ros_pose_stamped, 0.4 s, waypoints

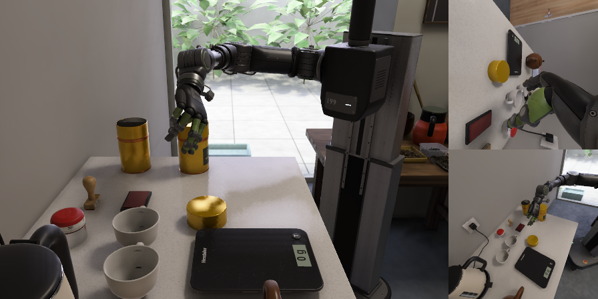R 683 -84 148, 62 -12 -78, 21 98 2, 78, tips 16 3 114, 25 96 111, 7 98 115, -12 46 64, -26 44 58. Camera 1154 532 453, -65 -65 -39, -71 70 0
pose: {position: {x: 0.6827, y: -0.0843, z: 0.1485}, orientation: {x: 0.105, y: 0.937, z: -0.026, w: 0.332}}
gripper: {position: 0.0782}
thumb: {thumb_x: 0.0159, thumb_y: 0.0027, thumb_z: 0.1137}
index: {index_x: 0.0253, index_y: 0.0960, index_z: 0.1111}
middle: {middle_x: 0.0073, middle_y: 0.0982, middle_z: 0.1151}
ring: {ring_x: -0.0121, ring_y: 0.0464, ring_z: 0.0636}
little: {little_x: -0.0259, little_y: 0.0440, little_z: 0.0576}

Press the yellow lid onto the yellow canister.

pose: {position: {x: 0.6907, y: 0.0219, z: 0.0803}, orientation: {x: -0.001, y: 0.907, z: 0.001, w: 0.421}}
gripper: {position: 0.0835}
thumb: {thumb_x: 0.0160, thumb_y: -0.0025, thumb_z: 0.1135}
index: {index_x: 0.0252, index_y: 0.1000, index_z: 0.1103}
middle: {middle_x: 0.0072, middle_y: 0.1024, middle_z: 0.1150}
ring: {ring_x: -0.0121, ring_y: 0.0464, ring_z: 0.0637}
little: {little_x: -0.0258, little_y: 0.0440, little_z: 0.0577}
